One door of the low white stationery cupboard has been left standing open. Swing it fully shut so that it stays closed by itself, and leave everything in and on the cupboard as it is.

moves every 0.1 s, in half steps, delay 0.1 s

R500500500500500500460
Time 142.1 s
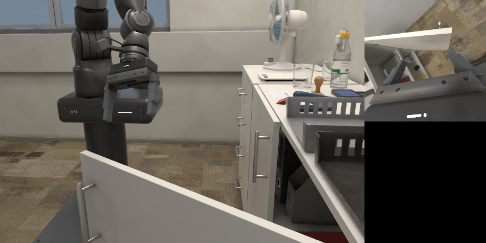C517 R467550423495582444411522540110e441420506

R499498497499498502460
R494498495498492504460
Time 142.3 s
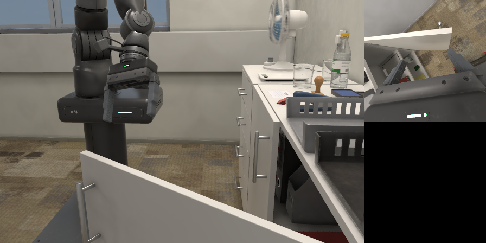C517 R467549422495582443411521539106e441420506

R486496487497484505500
R479496479496476509460
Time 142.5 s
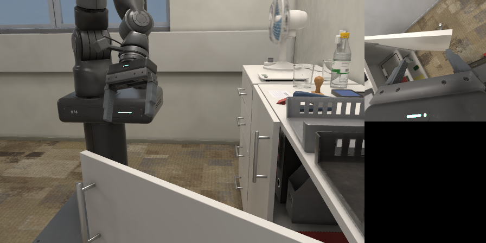C517 R466549422496582443409520535092e440420506

R478494472493470510460
R477492469493466510460
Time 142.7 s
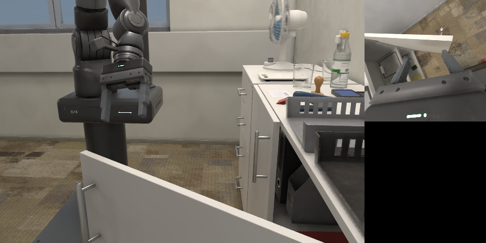C517 R464549419499580441405517525074e439420505

R474492470493464510460
R472494469494464508460
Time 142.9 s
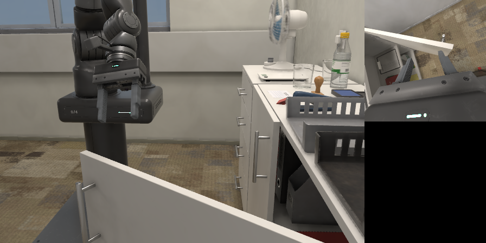C517 R461548416503579439402514513056e436419504

R474496470493464506460
R474494470493462506460
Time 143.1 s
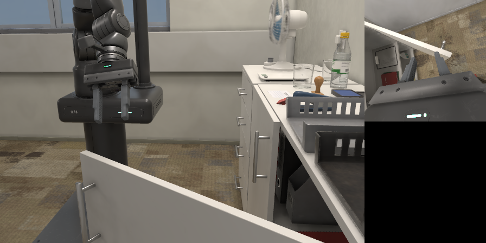C517 R458548413509578438401511500038e431420501

R477496474494464504462
R479498475494468504500
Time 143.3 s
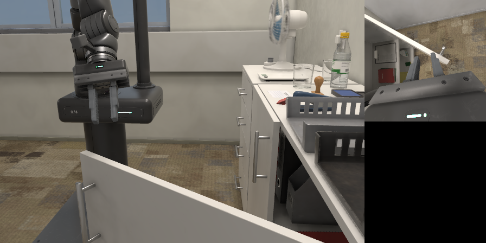C517 R455548410517577438402509485016e424420499

R480500477495470502500
R481498480496472500500
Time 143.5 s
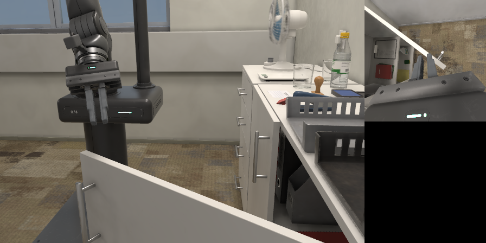C517 R453548408520576439403507477002e416421496

R479500479496472500500
R479500479494470499500
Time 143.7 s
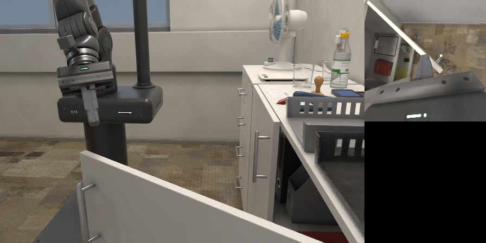C517 R451548406526576440406507467000e405424493

R475504477494468499500
R472506476493466497500
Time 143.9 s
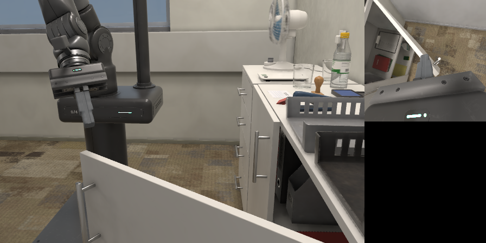C517 R449549404533575442410506457000e392428491

R474508476493462497500
R471512477493462497500
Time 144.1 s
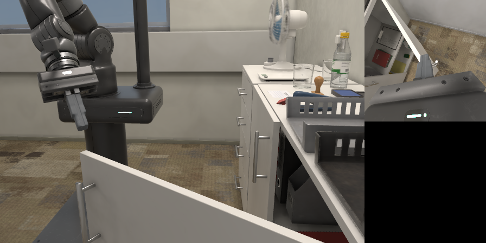C517 R446550402541573445416506445000e379435489

R474518481493462497500
R475524484494464495500
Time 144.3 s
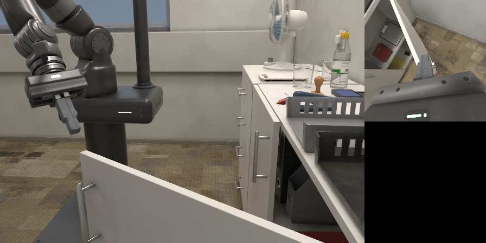C517 R443551400549571449425505435000e368442487

R477530487492464494500
R479536492492464494500
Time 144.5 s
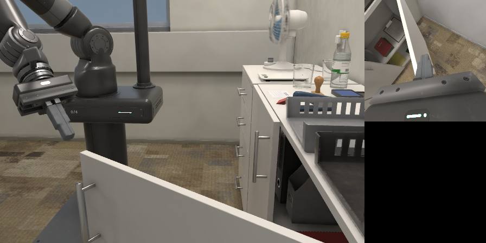C517 R441554398556569454434505425000e360450486

R484540497491464496500
R488540501492466498500
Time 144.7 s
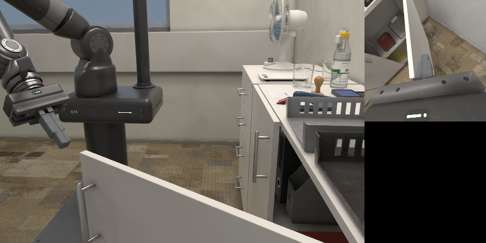C517 R439558398563567460444503417000e354458484

R493538506494472499500
R497532507496478500500
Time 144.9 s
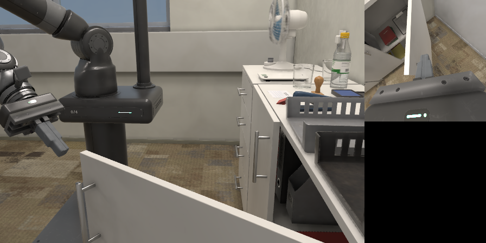C517 R438562398567566465453502412000e352462482

R499522506496486500500
R500514504498492499500e502508492
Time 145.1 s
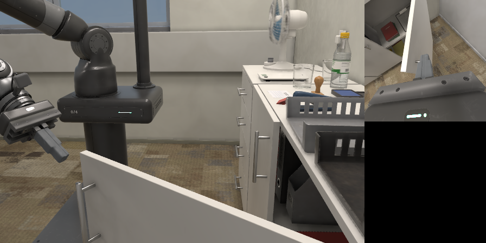C517 R438565399569565468458500409000e351465481

R499506502e504500495
Re504498497
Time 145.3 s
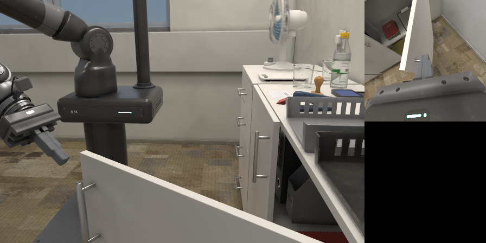C517 R438566399570565469459500409000e351465480

R500500500
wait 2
R503500504
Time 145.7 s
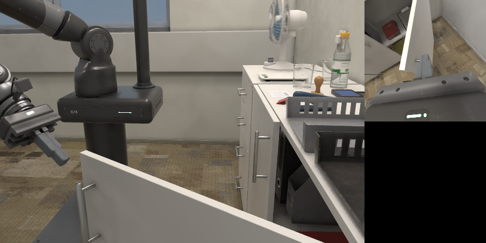C517 R438566399570565469459500409000e351465480

R506504510
R514512518499500502500e506496496
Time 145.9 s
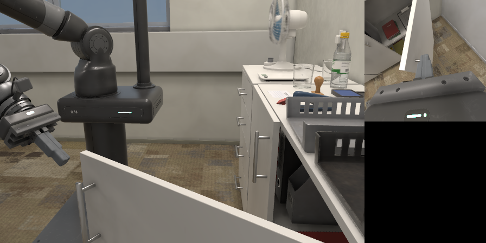C517 R439566400570565469459500409000e351465480

R518522526501500503500e511498492
R529528538e510500489
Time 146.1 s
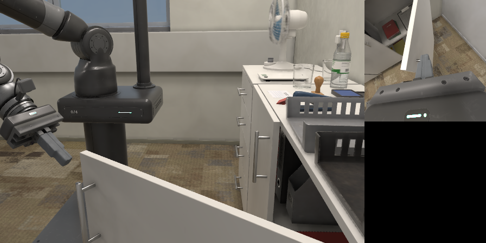C517 R440567402569565469459500409000e352465480

R535530548501500503500e504506491
R552520562e501506494
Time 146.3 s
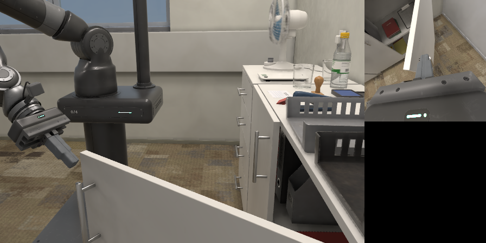C517 R443570406569565469459500409000e353465479

R564508575500498500500e497508496
R575502584
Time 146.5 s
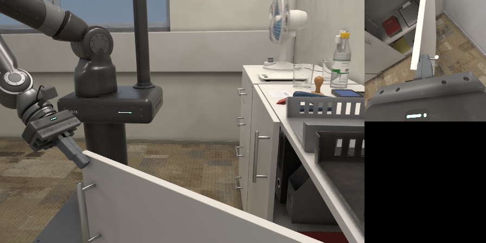C517 R449572412569566469459499409000e352466478

R577500581502498501500
R581498576e490546480
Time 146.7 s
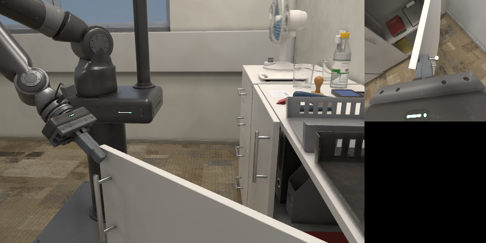C517 R456572420569566470460500408000e350470477

R586498571500498500500
R589498569
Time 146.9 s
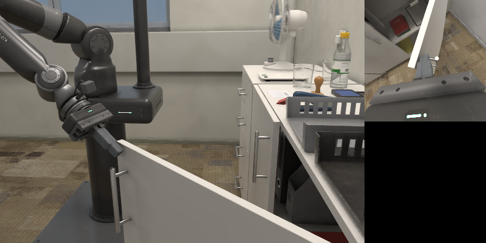C517 R467572429569566470460500408000e350476474

R593500566500496500500
R595498560
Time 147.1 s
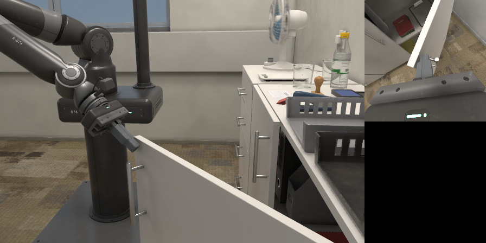C517 R474572435569566470461500408000e351482469

R598498555
R600500551
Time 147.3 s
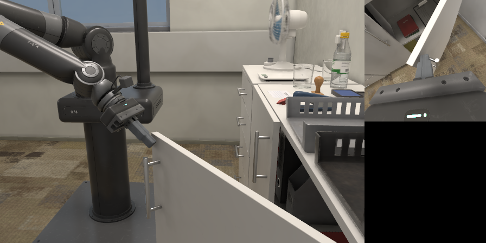C517 R484572440569566471462499408000e357488462

R601500548501498498500
R604500542e590552432
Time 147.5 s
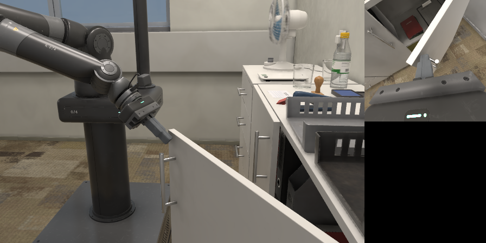C517 R494572445569566471462499408000e365494455

R606500537e601546437
R608500533500498500500e610538441
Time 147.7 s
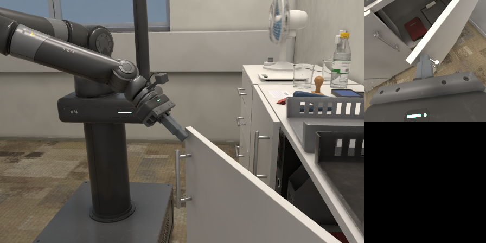C517 R505572450570566472463500407000e375498449

R608498529e613530452
R605498521e612528460
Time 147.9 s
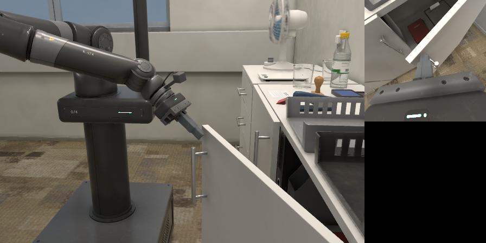C517 R516572453570566472463500407000e387501443

R602500517499500497500
R593500513
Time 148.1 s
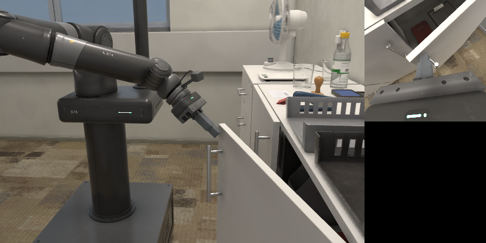C517 R527572454570566472463500407000e398504440

R584500509500498496500
R571498505e567516490
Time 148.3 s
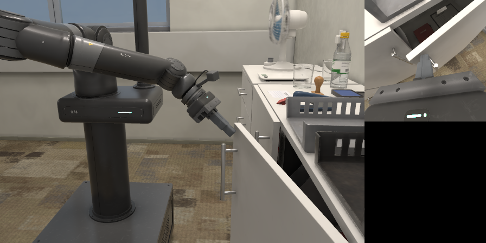C517 R536573456570565472463500407000e407505438

R559500501499500497500e556518493
R548500501e546514495
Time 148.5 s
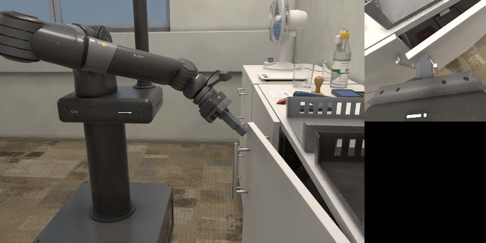C517 R543572456571564473464500407000e413507438

R540500499
R527498499
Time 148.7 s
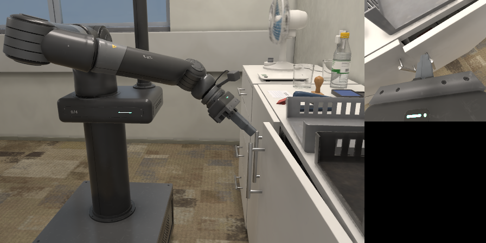C517 R548573456571564472464500407000e417508437

R518498500
hold
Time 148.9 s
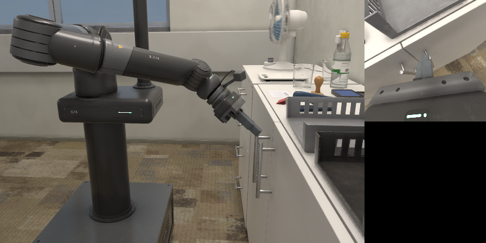C517 R550573456572564472464500407000e419508437

hold
hold
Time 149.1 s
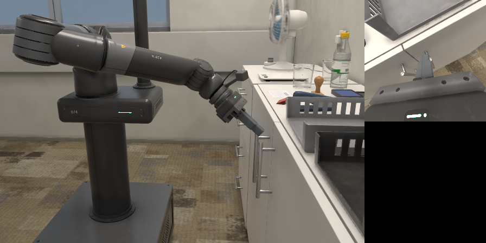C517 R551572456572564472464500407000e419508437

R489494504501500498540
R477486507501500498540
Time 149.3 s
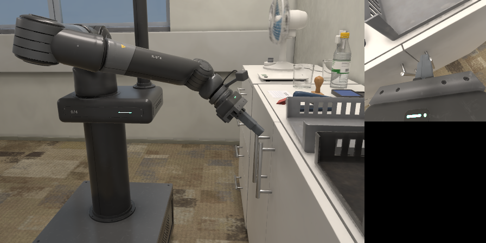C517 R551572456572564472464500407000e419508437

R456472513498500499540e459480503
R442460519500498500540e446468507
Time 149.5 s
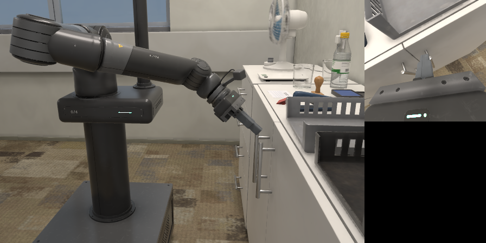C517 R548571457572563472464500407000e415506438

R431452520500500500540e433460510
R428452521500500500540e429454515
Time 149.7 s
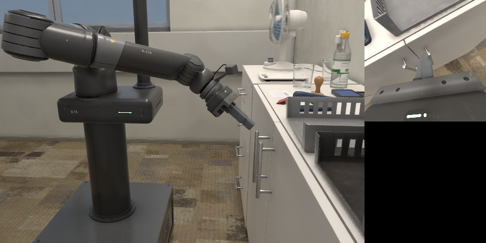C517 R541566459572563472464500407000e408502439

R427452523500500500540e429454519
R430454522499500502540e430454522
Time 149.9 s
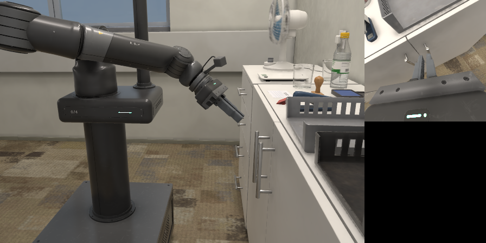C517 R534561461572563472464500407017e401497440

R439460517499500502540
R451468515500500500540
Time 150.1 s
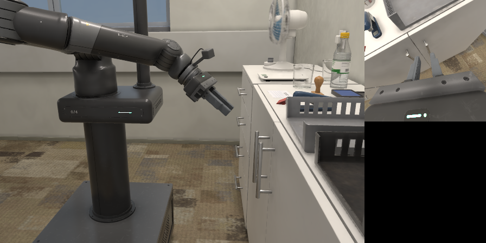C517 R527557463572563472464500407035e394493443

R467478509500500500540
R479486508500500500540
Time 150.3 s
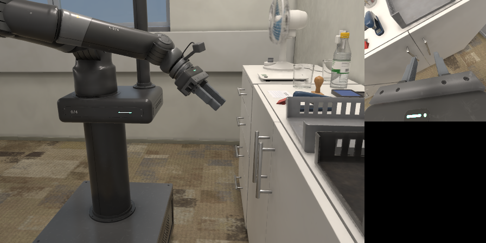C517 R522554465572563472464500407053e390490444

R492494503500500500540
R497498501500498500540
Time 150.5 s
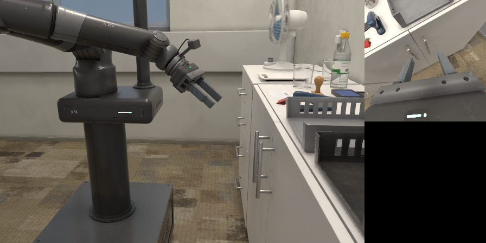C517 R521553465572563472464500407071e389489445

R500500500500498500534
R500500500500500500500
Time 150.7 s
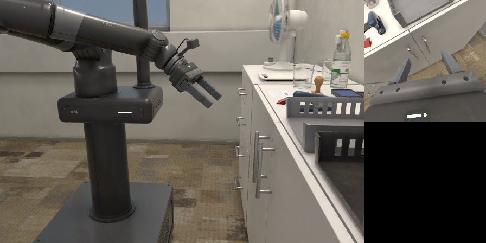C517 R521553465572563472464500407089e389489445

hold
hold
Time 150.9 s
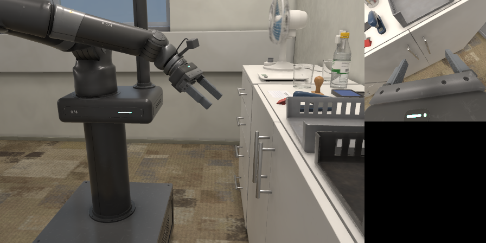C517 R521553465572563472464500407107e389489445

hold
hold
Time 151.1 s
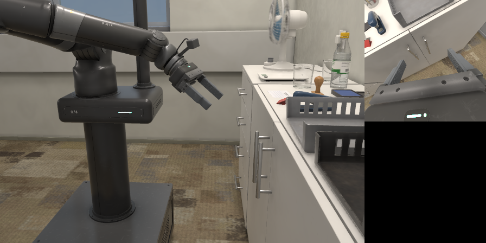C517 R521553465572563472464500407110e389489445

hold
hold
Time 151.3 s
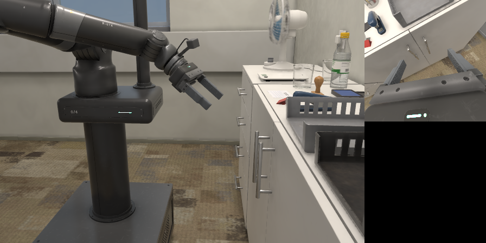C517 R521553465572563472464500407110e389489445

hold
hold
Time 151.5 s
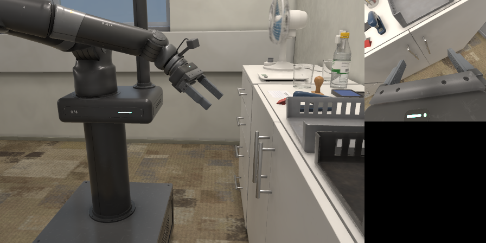C517 R521553465572563472464500407110e389489445

hold
hold
